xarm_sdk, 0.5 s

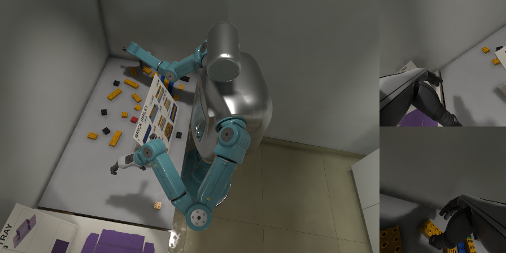R 377 -597 61, -1 0 -100, -72 -69 0, 52, tips 15 13 125, 22 80 126, 4 80 125. L 463 233 243, 0 0 -100, -100 0 0, 96, tips 15 12 123, 21 -106 124, 4 -106 125. Base. Camera 368 666 1232, -16 -53 -83, -99 12 11
right.set_servo_cartesian([377.3, -597.2, 60.9, 180.0, 0.4, -46.3])
right.set_gripper_position(462)
right.move_thumb(15.2, 12.9, 124.5)
right.move_index(21.6, 79.9, 125.8)
right.move_middle(3.9, 80.2, 125.0)
left.set_servo_cartesian([463.4, 232.9, 242.9, 179.7, 0.0, -90.0])
left.set_gripper_position(850)
left.move_thumb(15.2, 12.0, 123.1)
left.move_index(21.2, -105.7, 124.2)
left.move_middle(4.1, -106.2, 125.3)
base.move(0.0, 0.0, 0.0)

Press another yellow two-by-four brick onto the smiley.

right.set_servo_cartesian([375.5, -594.4, 29.8, 180.0, 0.3, -46.2])
right.set_gripper_position(360)
right.move_thumb(15.2, 18.9, 124.5)
right.move_index(21.6, 73.0, 125.8)
right.move_middle(3.9, 75.2, 125.0)
left.set_servo_cartesian([463.6, 233.1, 242.9, 179.7, -0.1, -90.0])
